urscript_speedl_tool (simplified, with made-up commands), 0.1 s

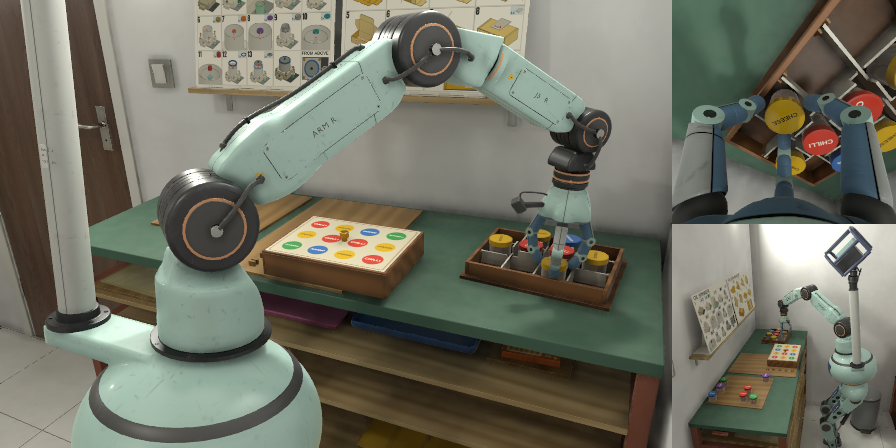R 384 482 957, -7 100 -1, 39 4 92, 52, tips 0 -34 146, 30 17 147, -29 17 147. Base. Camera 535, -2 37 93, 100 5 0

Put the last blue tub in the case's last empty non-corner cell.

speedl(in_tool([0.004, -0.003, -0.069, 0.00, 0.00, 0.00]), a=5)
rq_move(161)
set_thumb([0.000, -0.013, 0.000])
set_index([0.000, 0.000, 0.000])
set_middle([-0.010, 0.004, 0.002])
set_base([0.000, 0.000, 0.00])
